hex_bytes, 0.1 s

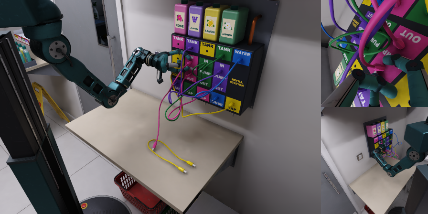R 115 426 979, 99 8 -7, 6 10 99, 39, tips 0 29 106, 24 14 152, -24 14 151. Base. Camera 1713, -1 56 83, 100 2 0

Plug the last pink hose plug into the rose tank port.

800800800800800800BF3800800800800800800800800800800800800
